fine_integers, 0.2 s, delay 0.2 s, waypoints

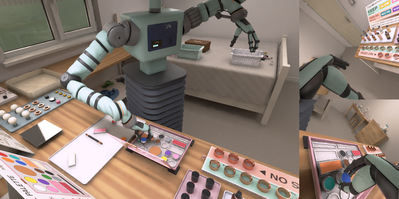R 325 -284 44, 0 0 -100, 54 84 0, 21, tips 13 22 105, 20 56 106, 5 56 105. L 418 177 411, 0 0 -100, -100 0 0, 81, tips 13 10 103, 18 -89 104, 3 -90 105. Base. Camera 863 -554 642, -73 43 -53, 53 85 -4
32480,-28374,4440,8776,30163,-55,2145,1260,2212,10461,2000,5608,10561,541,5627,10511,41849,17671,41059,22188,-22218,49,8060,1271,1030,10332,1784,-8902,10427,340,-8951,10525,0,0,0

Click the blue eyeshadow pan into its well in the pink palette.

33130,-27413,4307,9037,30090,-60,747,1363,3398,10171,1905,4999,10428,523,5095,10333,41809,17568,41066,22215,-22212,-22,8060,1270,1030,10332,1784,-8902,10426,340,-8951,10525,-15,-42,15
